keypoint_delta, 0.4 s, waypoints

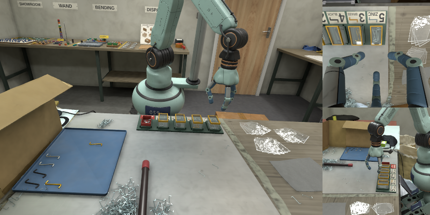R 260 332 716, -1 100 1, 86 1 -52, 62, tips 0 -39 147, 33 20 147, -33 20 147. Base. Camera 488, 2 45 89, 100 -4 0

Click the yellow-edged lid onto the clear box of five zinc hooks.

R500499498504500497496500502t500501500i500499500m500499500
